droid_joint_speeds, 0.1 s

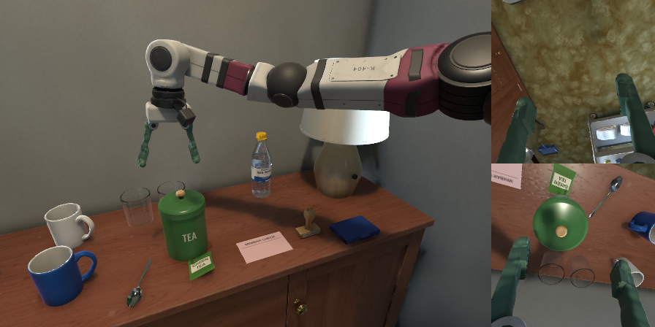R joints 53 64 35 -135 101 -123, 495 -536 252, 12 0 -99, 99 0 12, 100. L joints 53 7 64 12 -114 13, 562 212 143, 0 0 -100, 0 100 0, 100. Torso joints 793. Camera 542 59 506, -32 -84 -43, -93 37 -2

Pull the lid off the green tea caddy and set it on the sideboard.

[-0.02, -0.17, -0.22, -0.29, 0.00, 0.05, 0.00, 0.00, 0.00, 0.01, 0.00, -0.01, 0.00, 0.00, 0.000]
